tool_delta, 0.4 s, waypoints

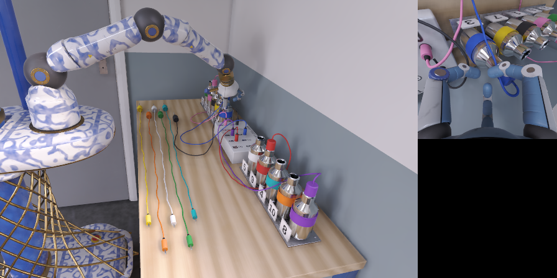R 123 420 1171, 19 80 57, 30 -60 74, 25, tips 0 -22 132, 17 -1 128, -19 11 133. Base. Camera 559, 3 47 88, 100 -6 0

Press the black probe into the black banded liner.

R503507509501498501520t500500500i519532511m500500500 B500508499
